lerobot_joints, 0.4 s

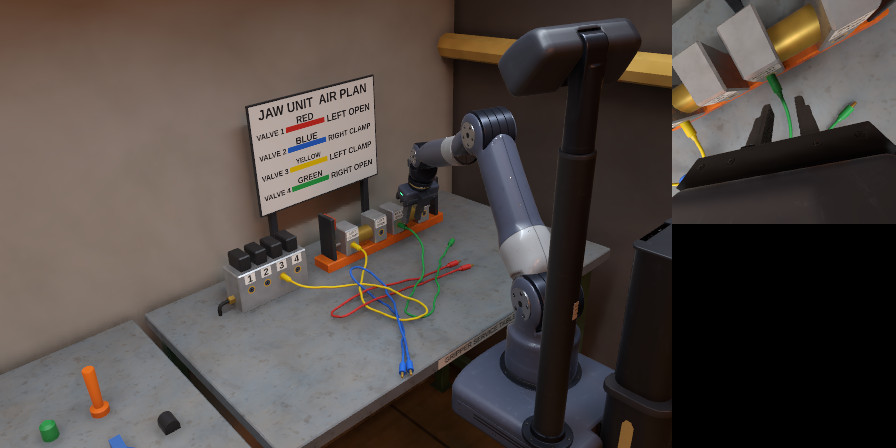R joints 21 46 65 4 50 -12, 641 -208 101, 32 -6 -94, -19 -98 0, 32. Torso joints 480. Base. Camera -505 933 868, 72 -54 -43, -63 -78 -7
{"j1.pos": 20.9, "j2.pos": 45.9, "j3.pos": 64.9, "j4.pos": 4.3, "j5.pos": 50.3, "j6.pos": -12.4, "grip.pos": 29, "t1.pos": 480.0, "forward.pos": 0.0, "left.pos": 0.0, "turn_left.pos": 0.0}

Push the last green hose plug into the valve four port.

{"j1.pos": 22.2, "j2.pos": 43.1, "j3.pos": 70.0, "j4.pos": -2.3, "j5.pos": 47.7, "j6.pos": 6.7, "grip.pos": 29, "t1.pos": 480.0, "forward.pos": 0.1, "left.pos": 0.1, "turn_left.pos": 0.0}
